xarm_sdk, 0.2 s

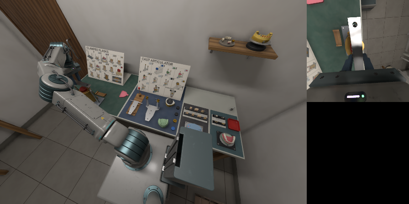R 641 -304 219, 1 18 -98, 4 98 18, 31. Base. Head -74 54. Camera -55 80 734, 17 -57 -80, -96 -28 0
arm.set_servo_cartesian([641.5, -304.1, 219.2, 169.3, 0.1, 177.4])
arm.set_gripper_position(242)
base.move(0.0, 0.0, 0.0)
head.move(-73.5, 53.5)

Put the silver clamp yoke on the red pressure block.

arm.set_servo_cartesian([643.3, -298.5, 203.3, 169.2, -0.1, 177.3])
arm.set_gripper_position(164)
